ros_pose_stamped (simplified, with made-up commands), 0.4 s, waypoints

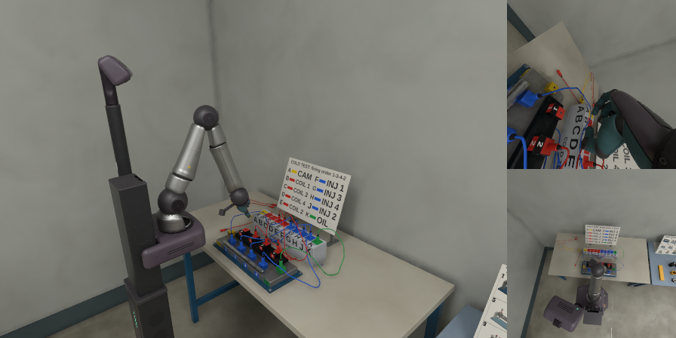R 436 40 202, 52 2 -86, 19 97 13, 13, tips 17 27 106, 18 67 108, 6 43 74, -10 40 66, -21 39 60. Base. Camera -355 -1091 903, 57 76 -32, 79 -61 -4
pose: {position: {x: 0.4356, y: 0.0398, z: 0.2022}, orientation: {x: 0.109, y: 0.957, z: 0.039, w: 0.265}}
gripper: {position: 0.0127}
thumb: {thumb_x: 0.0173, thumb_y: 0.0274, thumb_z: 0.1065}
index: {index_x: 0.0176, index_y: 0.0669, index_z: 0.1081}
middle: {middle_x: 0.0059, middle_y: 0.0433, middle_z: 0.0741}
ring: {ring_x: -0.0097, ring_y: 0.0403, ring_z: 0.0661}
little: {little_x: -0.0215, little_y: 0.0389, little_z: 0.0597}
base: {forward: 0.0000, left: 0.0000, turn_left: 0.000}

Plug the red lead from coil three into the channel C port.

pose: {position: {x: 0.4522, y: 0.1712, z: 0.1519}, orientation: {x: 0.132, y: 0.990, z: 0.050, w: 0.001}}
gripper: {position: 0.0129}
thumb: {thumb_x: 0.0173, thumb_y: 0.0272, thumb_z: 0.1060}
index: {index_x: 0.0174, index_y: 0.0663, index_z: 0.1076}
middle: {middle_x: 0.0063, middle_y: 0.0433, middle_z: 0.0744}
ring: {ring_x: -0.0098, ring_y: 0.0402, ring_z: 0.0655}
little: {little_x: -0.0208, little_y: 0.0389, little_z: 0.0592}
